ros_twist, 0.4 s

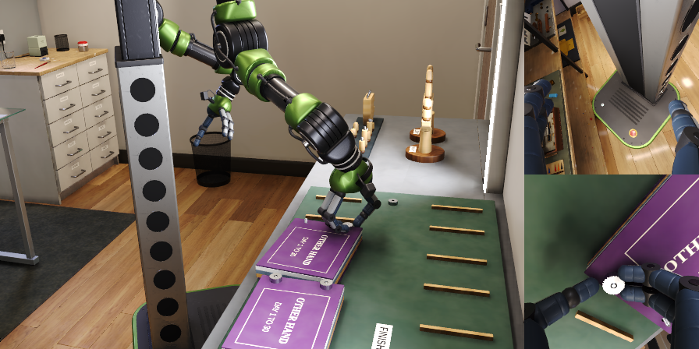R 254 -598 47, -5 -1 -100, -98 -20 5, 19, tips 0 -21 130, 12 15 131, -12 15 131. L 79 134 35, -36 -62 -70, -58 74 -35, 126, tips 0 75 145, 12 -74 147, -12 -74 147. Base. Camera -147 -1640 612, 20 91 -37, 97 -23 -4

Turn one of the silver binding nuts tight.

right_twist: {linear: {x: 0.001, y: -0.001, z: 0.000}, angular: {x: 0.00, y: 0.00, z: -0.39}}
right_gripper: {position: 0.004}
right_thumb: {thumb_x: 0.000, thumb_y: 0.004, thumb_z: -0.005}
right_index: {index_x: 0.000, index_y: -0.004, index_z: -0.002}
right_middle: {middle_x: 0.000, middle_y: 0.000, middle_z: 0.000}
left_twist: {linear: {x: 0.000, y: 0.000, z: 0.000}, angular: {x: 0.00, y: 0.00, z: 0.00}}
left_gripper: {position: 0.126}
left_thumb: {thumb_x: 0.000, thumb_y: 0.000, thumb_z: 0.000}
left_index: {index_x: 0.000, index_y: 0.000, index_z: 0.000}
left_middle: {middle_x: 0.000, middle_y: 0.000, middle_z: 0.000}
cmd_vel: {linear: {x: 0.000, y: 0.000}, angular: {z: 0.000}}
